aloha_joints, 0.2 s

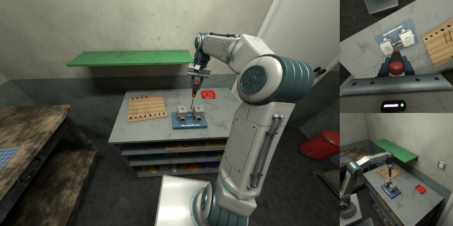R joints 13 24 32 78 -12 82 28, 579 88 308, 0 1 -100, 15 99 1, 31. Torso joints 510. Camera 3 161 672, 69 9 -72, 13 -99 0
[0.222, 0.418, 0.561, 1.356, -0.209, 1.426, 0.482, 0.28, 0.510]

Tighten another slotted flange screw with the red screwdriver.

[0.282, 0.428, 0.640, 1.357, -0.241, 1.430, 0.037, 0.21, 0.510]
